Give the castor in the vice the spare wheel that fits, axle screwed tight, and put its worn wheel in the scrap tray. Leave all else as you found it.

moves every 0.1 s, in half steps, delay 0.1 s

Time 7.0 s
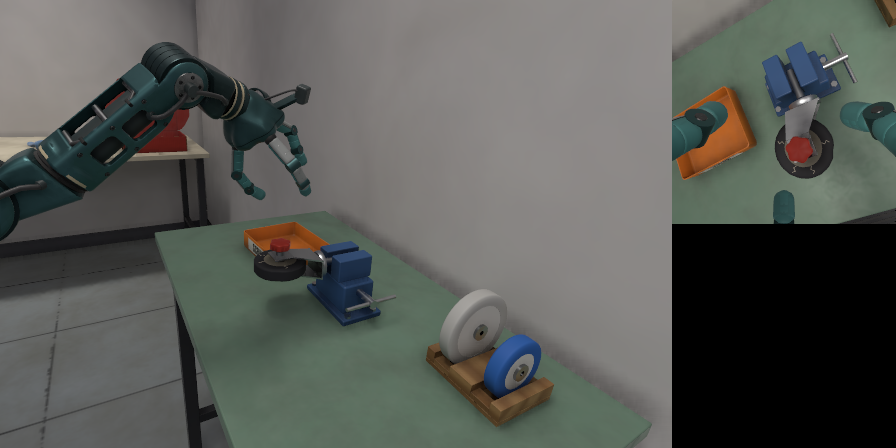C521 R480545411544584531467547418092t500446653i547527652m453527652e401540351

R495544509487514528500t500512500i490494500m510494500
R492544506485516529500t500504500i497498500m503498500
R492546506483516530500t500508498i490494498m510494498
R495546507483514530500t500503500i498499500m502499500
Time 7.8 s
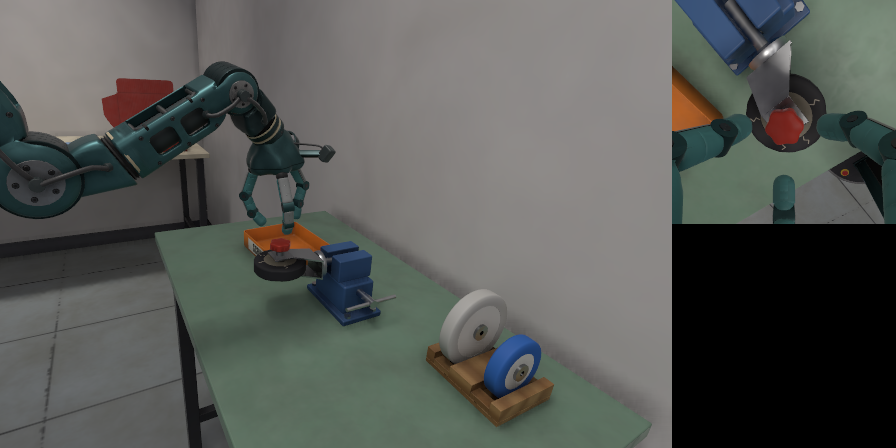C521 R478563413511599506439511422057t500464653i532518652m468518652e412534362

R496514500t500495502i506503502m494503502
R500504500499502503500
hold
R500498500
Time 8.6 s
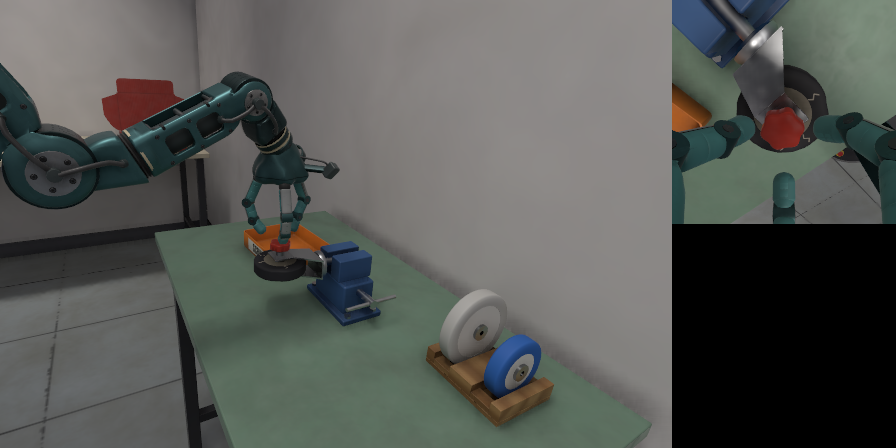C521 R477569414500600500434500425049t500467652i529517652m471516652e414532364

R504526498t500508498i490494497m510494497
R502516499t500503501i498499501m502499501
R500510500t500506499i493496498m507496498
Rt500507498i493496498m508495497
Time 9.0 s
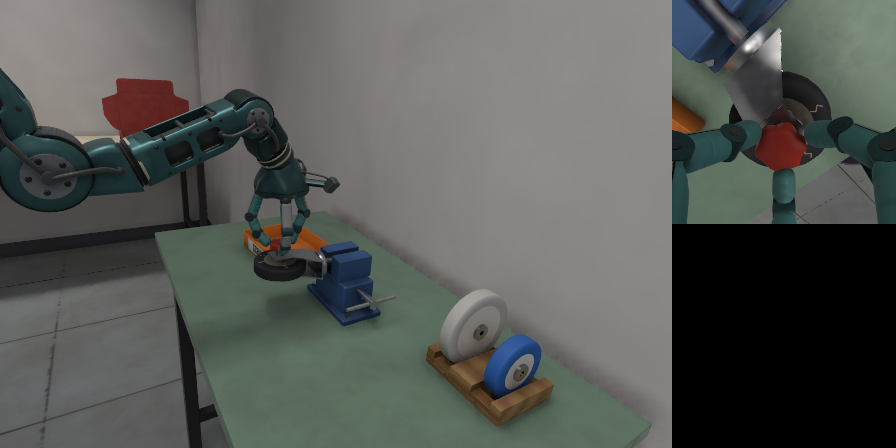C521 R477575414500600500434500425036t500472651i522513650m477513651e413533363

Rt500505498i495497498m506496498
Rt500508498i493496498m509495497
R500500500500502500500t500516494i484491492m519489491
R500500500500494500500t500524489i474485485m528484483
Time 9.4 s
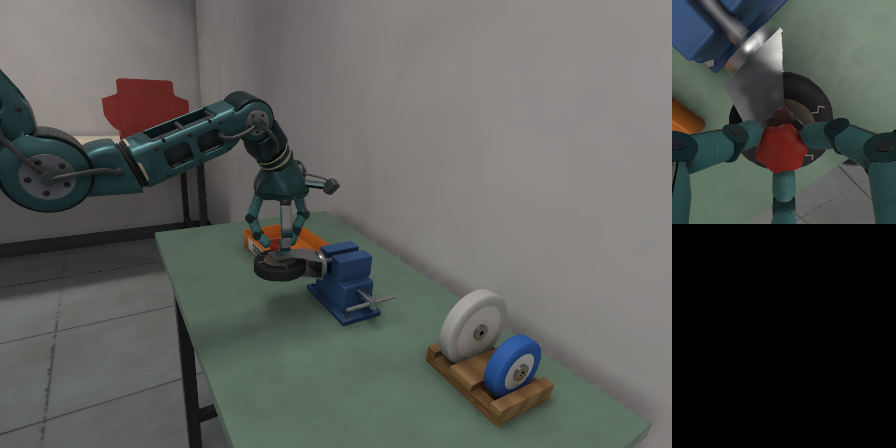C521 R477576414500600500434500425034t500473652i521512650m478513651e413533363

R500500500500454500500i474485484
R501500497498412501500t500521490i477487487m525485486
R502500499500392500500t500524489i475486485m527484484
R500500500500386500500
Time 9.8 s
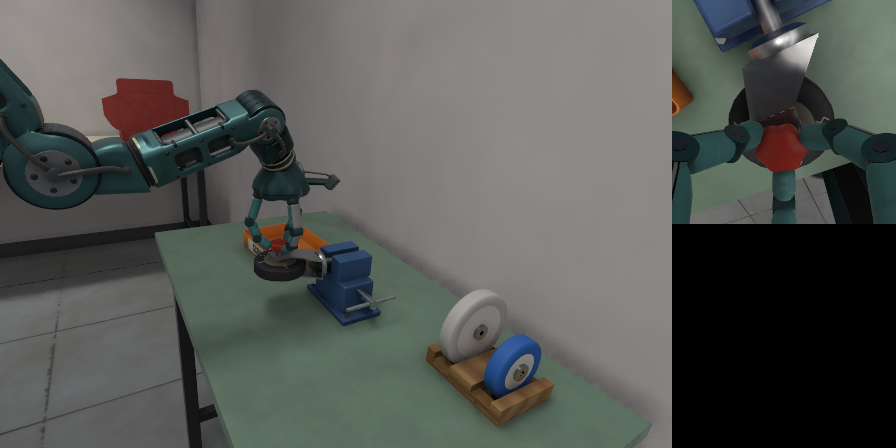C521 R477576414500600500470500404032t500474652i519511650m479512651e416532363

R499500498500386500500m527484483
R499500498500386500500t500518492i481489489m521488488
R499500498498386501500t500506498i493496497m507496497
R499500498498396501500t500499500i501500500m499500500
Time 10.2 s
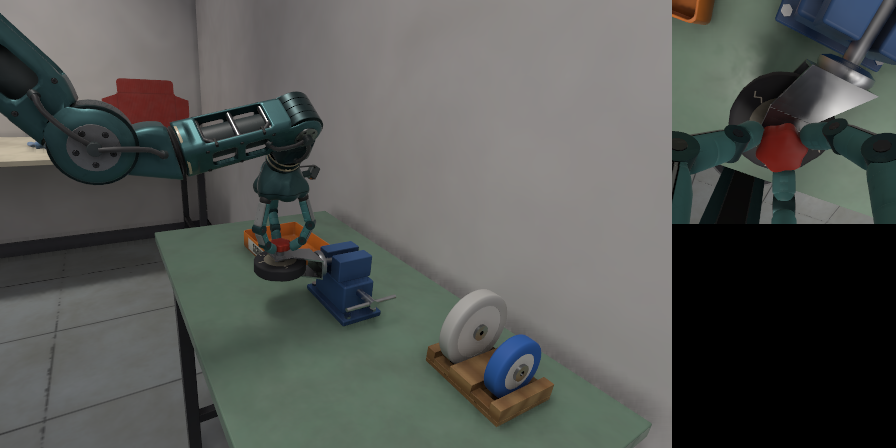C521 R478576414501600500552500415032t500474652i520511650m479512651e427524366

R497500499501434502500t500499500m499501500
Rt500498500i501501500m498501500
R499500498500496500500t500498500i501500500m498501500
Rt500497500m498501500
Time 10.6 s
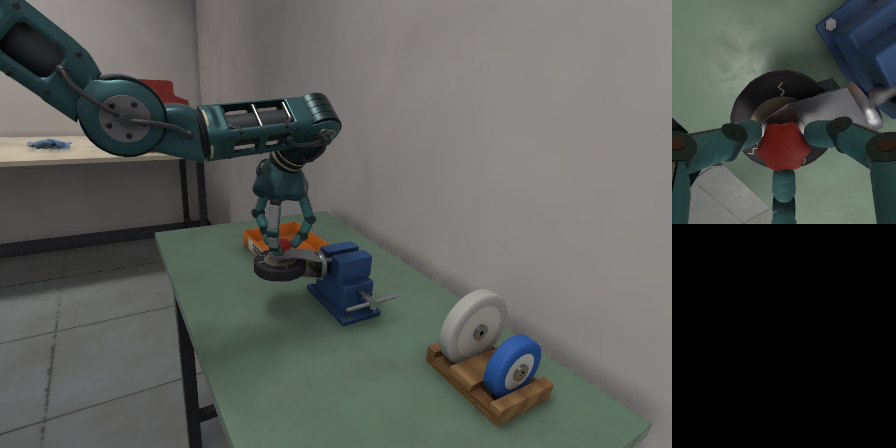C521 R477576414500600501581501441037t500472652i523513651m477513651e434516370

Rt500499500i500500499
hold
R500500500500508500500
R500500500499546498500
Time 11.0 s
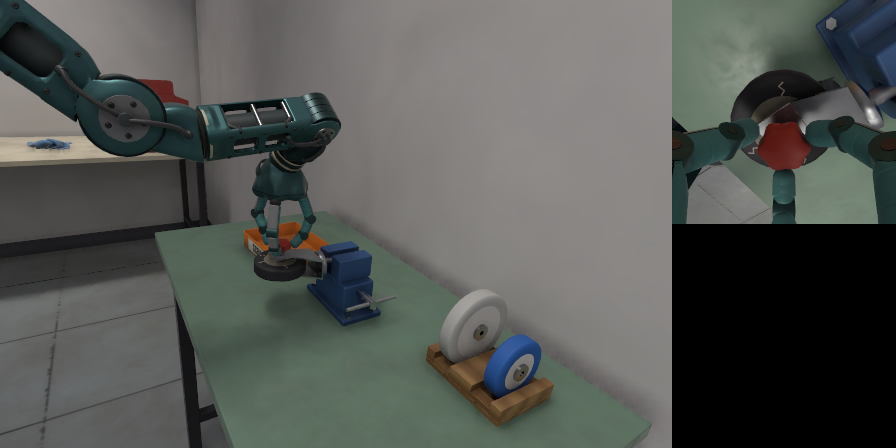C521 R477576414500600501581500441040t500470652i524514651m476514651e434516370

R501502502499588498500
R498502501500608500500t500499500i502501501m498501501
R498500501500612500500i504502502m497501501
R498500501500612500500i503502502
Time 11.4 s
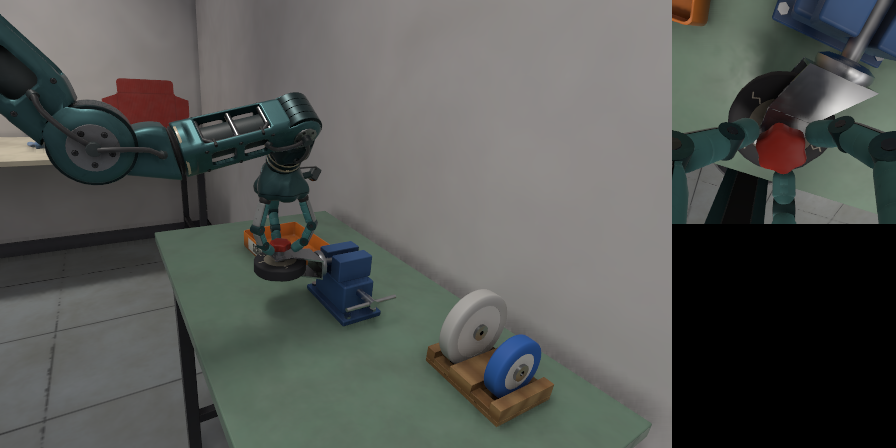C521 R477576414500600499530499404041t500470652i524514651m475514651e427524366

R498500501502612499500t500502501i500500502m501500501
R498500501502612499500t500504501i497498501m503498501
R499500503502596499500i496498500
R499500503500520500500t500505500i496497500m504498500
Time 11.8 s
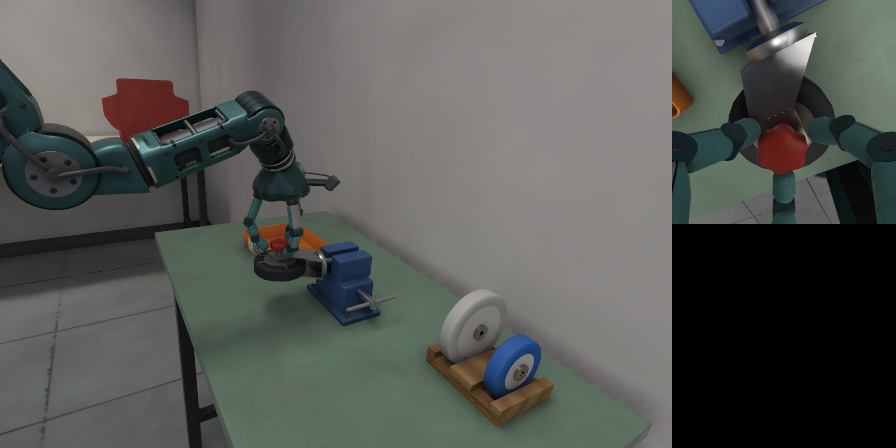C521 R477576414500600500458500409042t500471653i526515653m475515652e416532363

R499500498500436500500t500506498i493496497m507496497
R501500497500396500500t500512495i486492494m513492494
R502502499500388500500
R500500500500386500500
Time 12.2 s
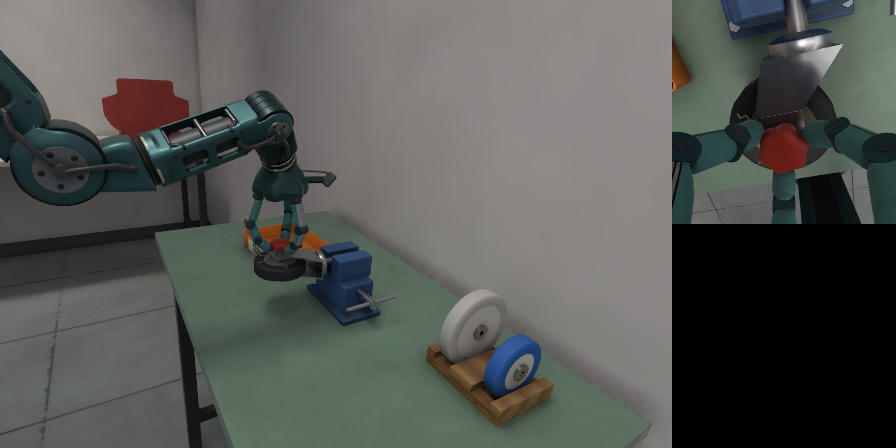C521 R477576414501600500491500400034t500474652i522512652m478513652e418531363

R500500500501386502500t500508497i490494496m510494496
R502500499499386503500t500503499i497498499m503498499
R500500500499402503500t500499500i501500500m499500500
R500500500500480500500t500499500i501501500m499501500
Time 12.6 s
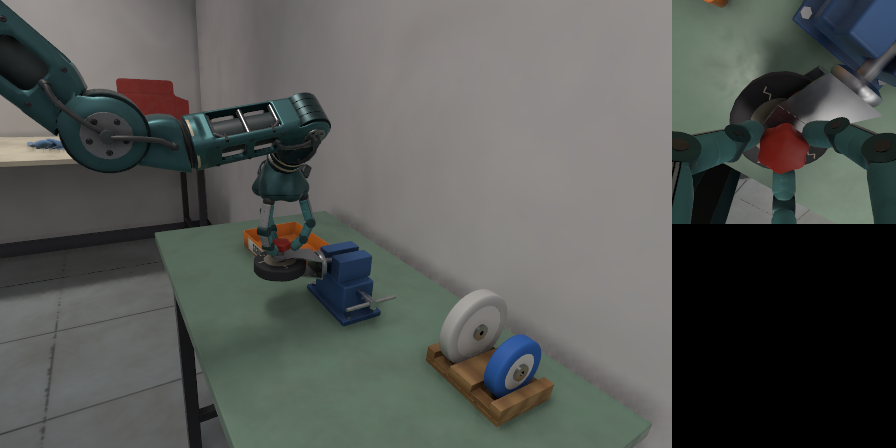C521 R477576414501600500568500426035t500473652i522513652m478513652e430521368

R500500500500564500500t500498500i502501500m498501500
R499500498500604500500t500498500i502501500m498501500
R497498499500612500500t500498500i502501500
R498500501502614499500
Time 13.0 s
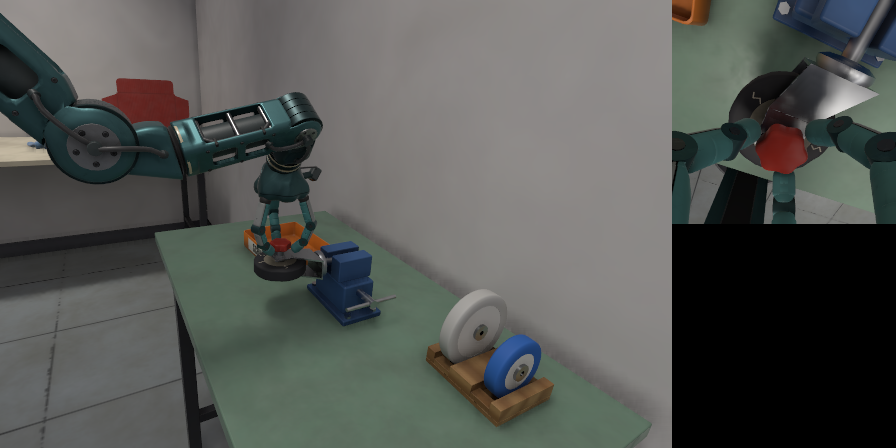C521 R477576414500600499530499405040t500471653i524514652m476514652e427524366

R499500503502612499500t500503500i498499500m502499500
R500502500500612500500t500505500i496498500m504498500
R498500501500596500500t500505500
R498500501502520499500t500506497i493496497m507496497
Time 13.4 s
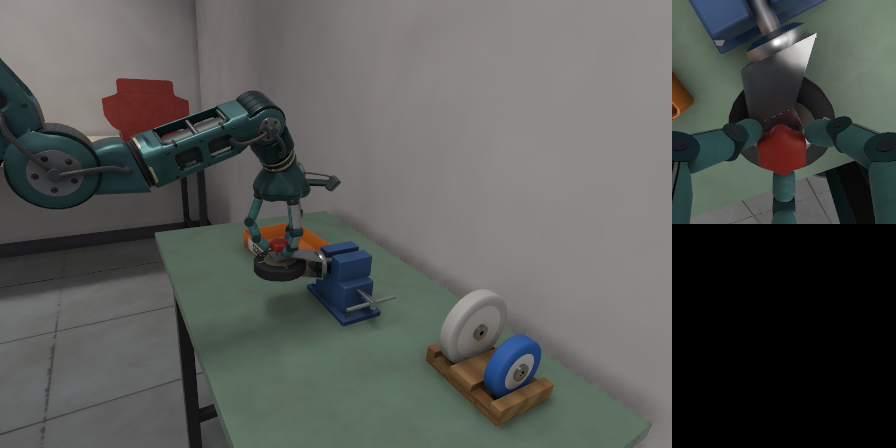C521 R477576414500600500450500413037t500473653i523513652m476514652e416532363

R499500498500436500500t500513494i484491492m517490492
R500500500500396500500t500514493i482489490m517490491
R500500500500388500500t500512495i486492493m513493494
R500500500500386500500t500513495i484491492m515491493
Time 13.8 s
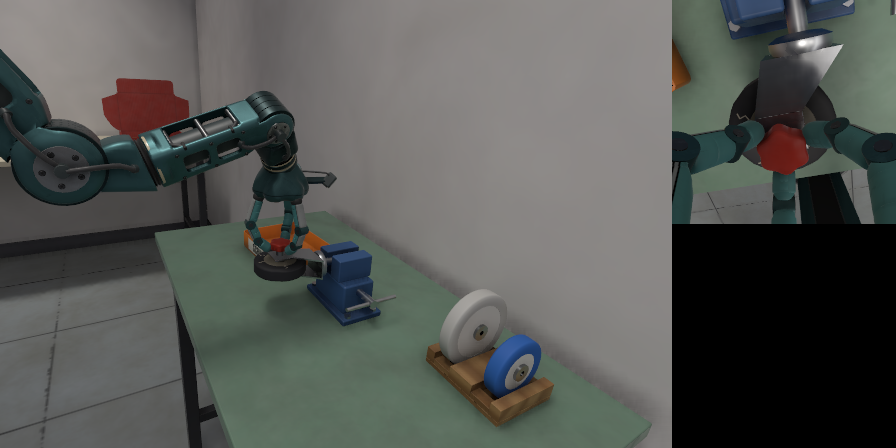C521 R477576414500600500492500400033t500474652i521512651m479512651e418530363

R500498500500386500500t500511496i487492494m513493494
R500498500501388502500t500504498i495497498m504497498
R500500500501402502500t500499500i501500500m499500500
R500500500500480500500t500499500m499501500
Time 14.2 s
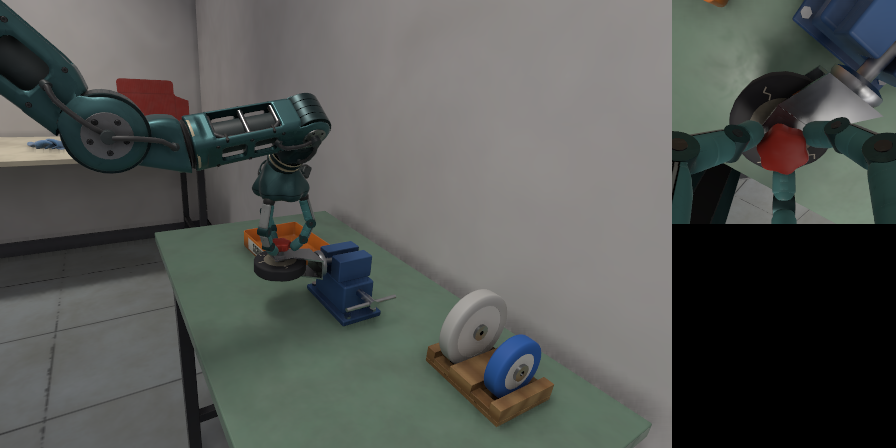C521 R477576414501600500560500420034t500474652i522512652m479512651e430521368

R500500500500564500500t500498500i501501500m499501500
R497500499500604500500t500498500i502501500m498501500
R497498499500612500500t500499500m499500500
R498500501502612499500
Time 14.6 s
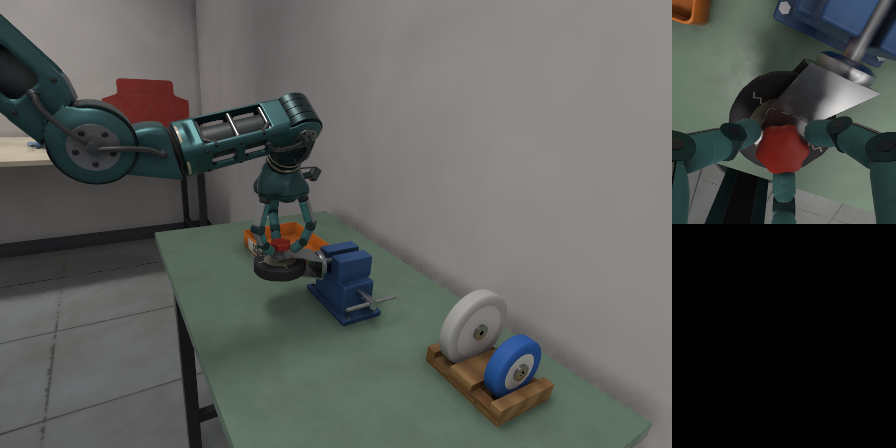C521 R477576414500600499530499405039t500471652i524514652m476514652e427524366

R501500502502612499500t500502501i499499501m501500501
R500500500500614500500t500504501i497498501m503498501
R498500501500598500500
R498500501499518498500t500505498i494497498m506497498
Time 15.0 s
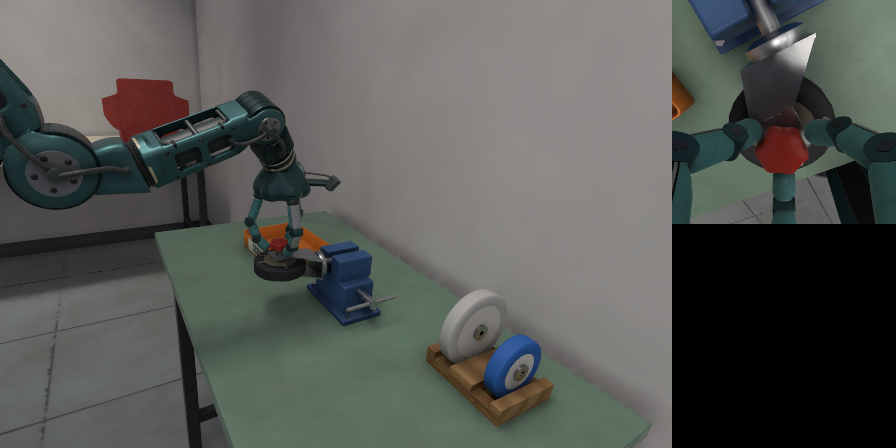C521 R477576414500600500458500409038t500472653i523513653m476514652e416532363

R500500500499436498500t500513494i484491492m516491492
R502500499500396500500t500514494i483490491m516491492
R502500499501386502500t500510496i487493494m512493495
R502500499501386502500t500511496i487492494m513493494
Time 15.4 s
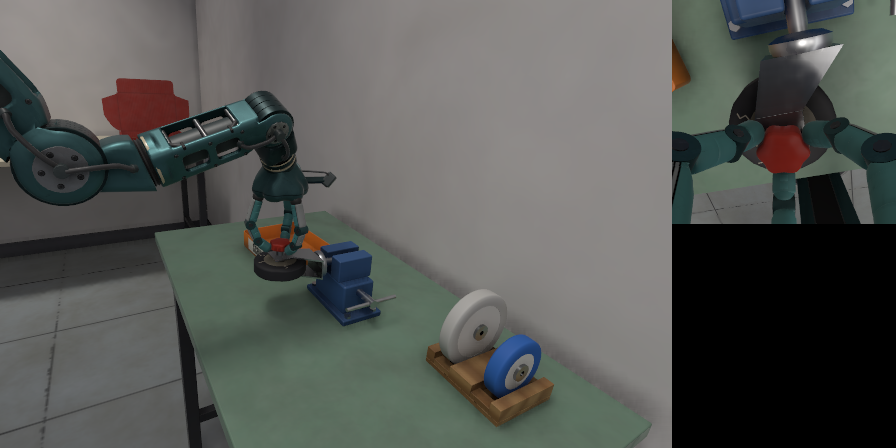C521 R477576414501600500492500400034t500474652i521512652m479512652e418530363

R500500500500388500500t500508496i489494495m510494495
R500500500500388500500t500503499i496498499m504498499
R500498500499394503500t500499500i501500500m499500500
R500498500499434503500t500499500m499501500
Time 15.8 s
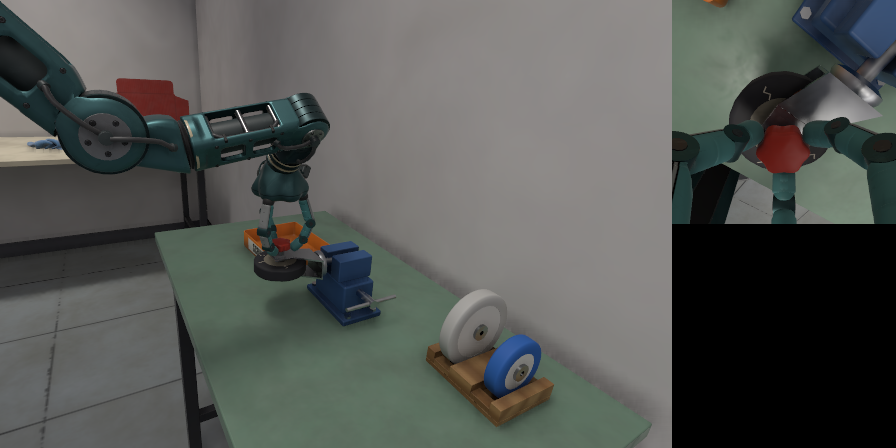C521 R477576414501600500568499427035t500473652i522513652m478513652e430521368

R498500501501476502500t500498500i501501500m498501500
R498500501500496500500t500498500i502501500m498501500
Rt500496500i503502500m496502500
Rt500497500i503502499m497502500
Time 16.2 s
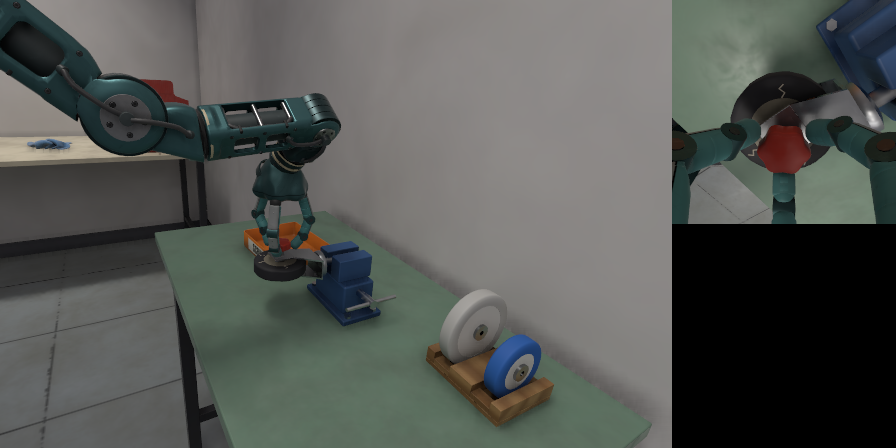C521 R477576414500600500581500442040t500471652i524514652m476514652e434516371

Rm498501500
R502500499500526500500i502501500m499501500
R502500499500570500500m499501500
R501498497500600500500
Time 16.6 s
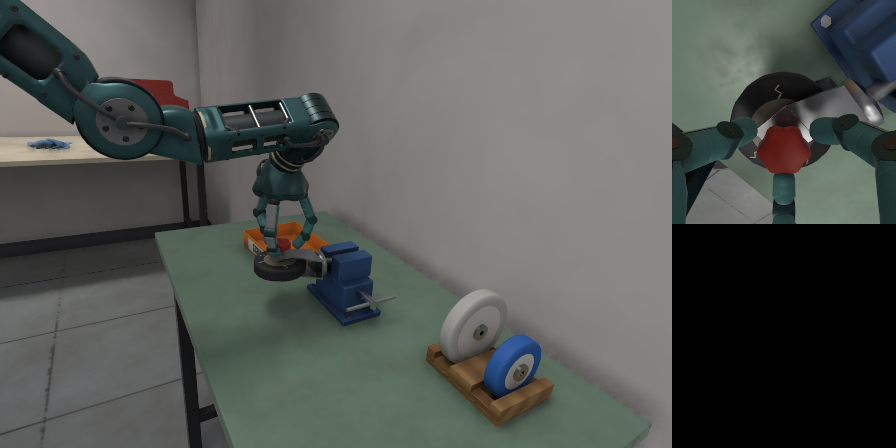C521 R477576414500600500572500431046t500468652i527516652m473515652e433517370

R499498498500610500500
R497498499500612500500t500501500i499499500m502499500
R496500502502614499500t500505499i494496498m506496498
R498500501501612497500t500504500i496498500m504498500
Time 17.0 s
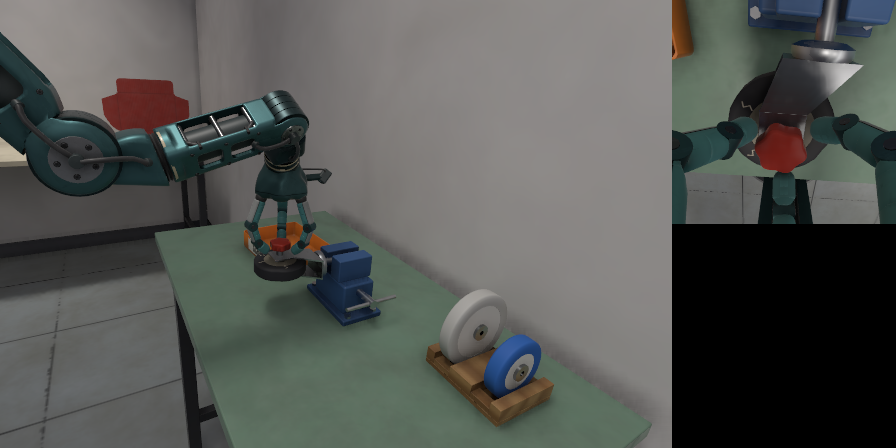C521 R477575414500600500499500400045t500469652i527516652m473515652e423528364

R498502501500612500500t500504501m503498501
R499500503500562500500t500503500i498499501m502499501
R500500500500474500500t500503499i497498499m504498499
R499500498500410500500t500513495i484491493m516491492
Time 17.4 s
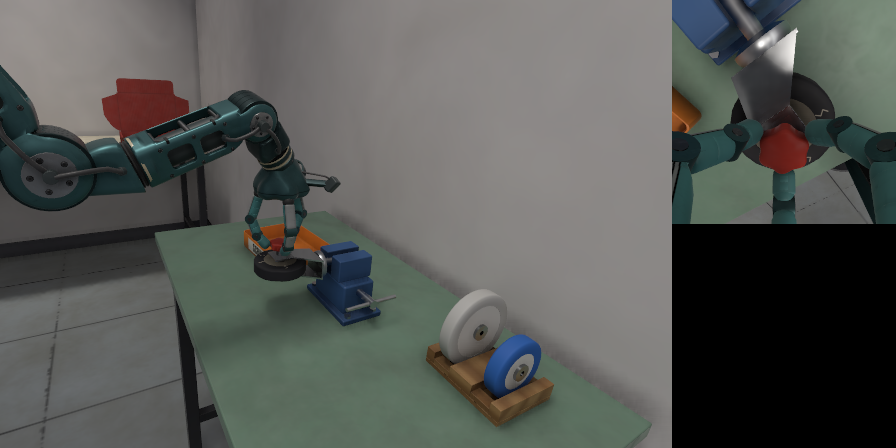C521 R477575414500600500443500418038t500473653i524514652m477513653e414532363

R502502499500388500500t500520491i476486487m524486487
R502500499500386500500t500521491i476486487m524486487
R500500500500386500500t500519491i479488488m522487488
R500500500501388502500t500510496i489494495m511493495
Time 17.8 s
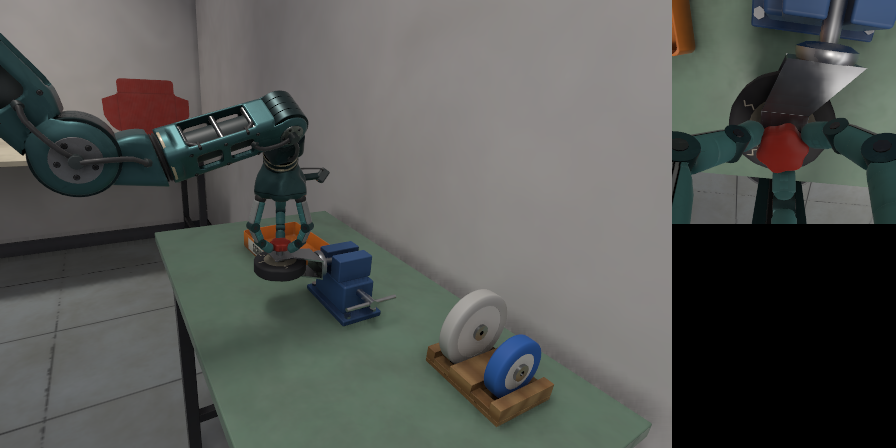C521 R477576414501600500523500403032t500474652i521512651m479512651e422528364

R500500500499388503500t500499500i500500501m499500500
R500500500499438503500i501500500
R500500500500526500500t500498500i501501500m498501500
R500500500500590500500t500498500i502501499m498501500
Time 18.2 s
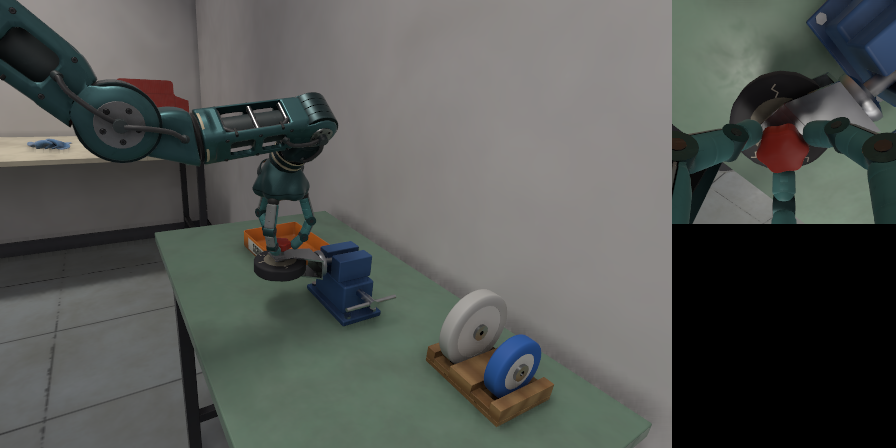C521 R478576414500600500571500430036t500472652i522513652m477513652e433518369

R497500499500610500500t500498500i502501500m498501500
R497500499500614500500t500499500m499500500
R498500501501614497500
R501500502501612497500t500504500i498499501m503498501
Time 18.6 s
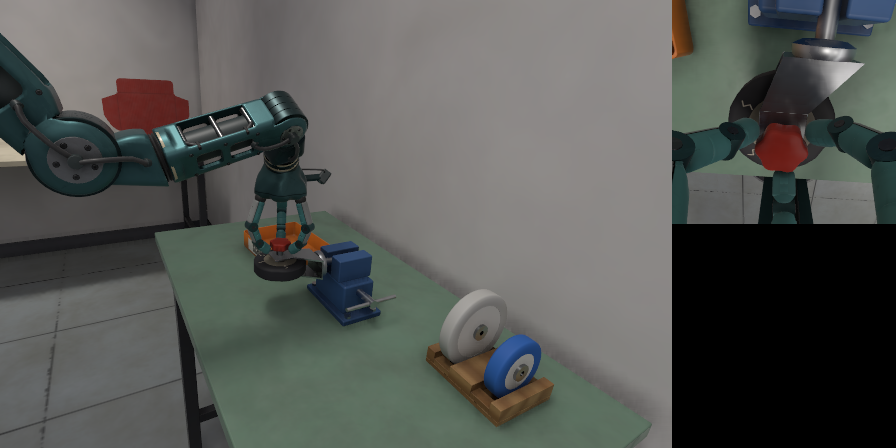C521 R477576414500600499509499400040t500470652i524514651m476514652e423528364

R501500502500612500500
R499500503502562499500t500504501i497498501
R498500501502474499500t500504498i495497498m506497497
R499500498498412501500t500511495i485491492m516491492
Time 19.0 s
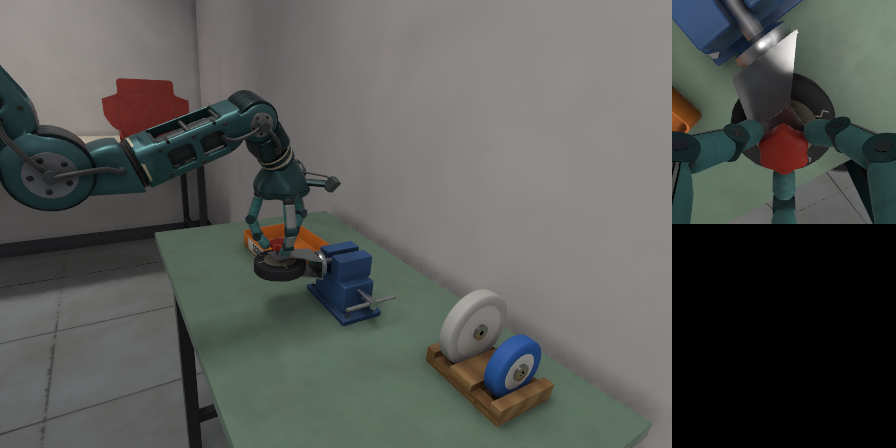C521 R477575414501600500446501416037t500473653i523513653m477513653e414532363

R502500499498390501500t500513494i483490491m517490491
R503500501500386500500t500512495i486492493m513493494
R502500499503386501500t500514495i484490492m516491493
R500500500501388502500t500507498i492495497m508495497
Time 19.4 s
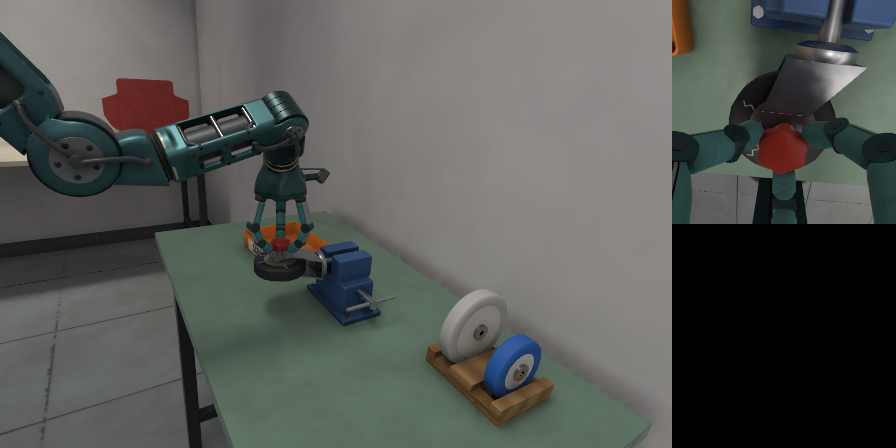C521 R477576414501600499513499401033t500474652i521512651m479512651e422528364

R501500502498388501500t500499500i500500501m500500501
R501498502500436500500i501500500m499501500
R500500500501526502500t500498500i501501500m499501500
R499500498500590500500t500498500i502501499m499501499
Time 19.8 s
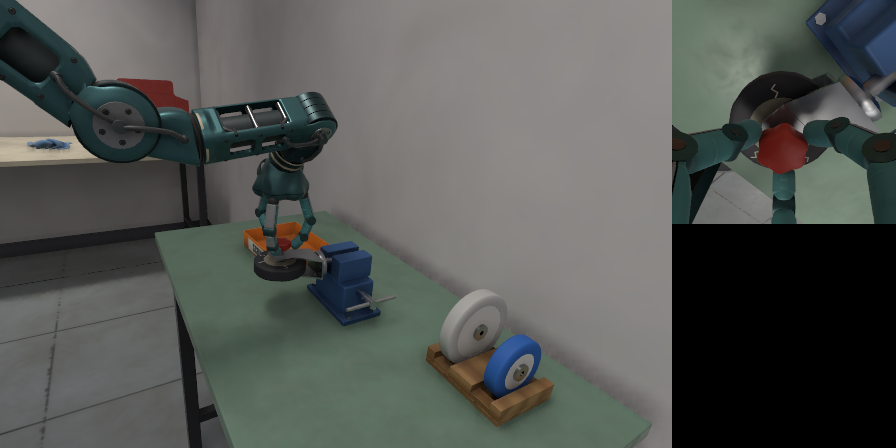C521 R478576414501600500571500430037t500472652i522513652m477513652e433518370

R497500499500612500500t500498500i503502500m498501500
R498500501502612499500t500499500i501501500m499500500
R498500501502612499500i501501500m499501500
R500500500500612500500t500504500i497498500m503498500
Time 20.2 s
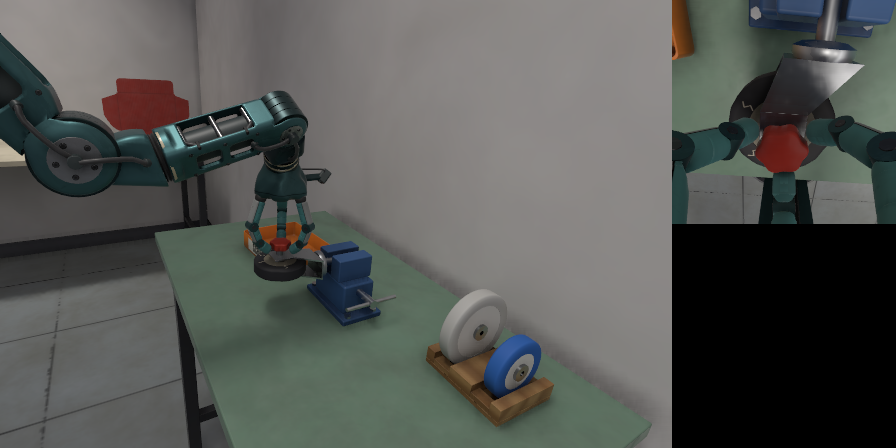C521 R477576414500600500509500400041t500470652i524514652m476514652e422528364

R500500500500612500500
R499500503500562500500t500504500
R499500503499474498500t500503499i496498499m505497498
R500502500500410500500t500511495i486492493m515491492
